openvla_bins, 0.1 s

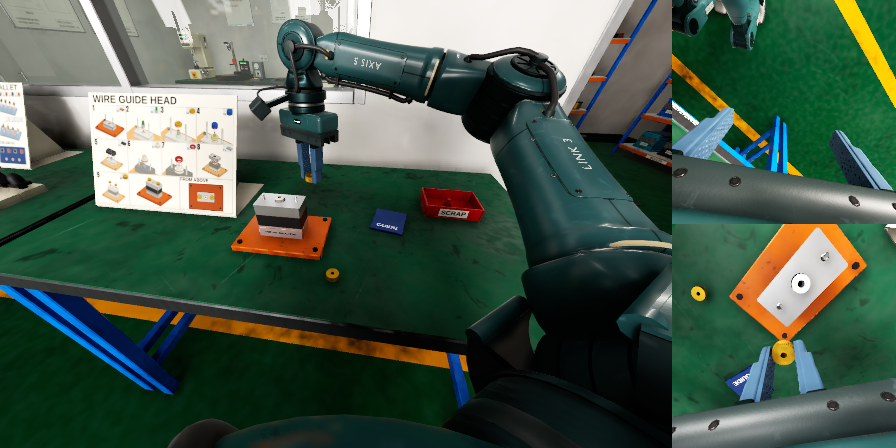R -52 -104 469, 0 80 60, -74 -40 54, 23. L -452 120 14, 0 80 60, -88 28 -38, 110. Base. Head -28 37. Camera 345, 0 -80 -60

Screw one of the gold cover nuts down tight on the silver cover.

118 128 126 129 94 102 0 128 128 128 128 128 128 255 128 128 128 128 128
